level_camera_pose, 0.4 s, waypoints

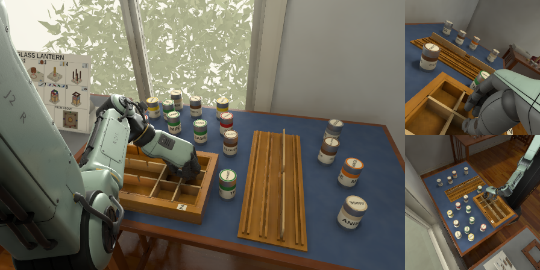R -73 551 536, 8 99 12, 97 -5 -24, 14, tips 19 39 149, 31 72 150, 9 72 150, -14 48 79. Base. Camera 622, -2 61 79, 100 3 0
R482638384508599512597495476014t500500500i500500500m500500500r500500500 B500500500

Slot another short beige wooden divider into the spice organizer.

R496626380507599514597496476014t500499500i500501500
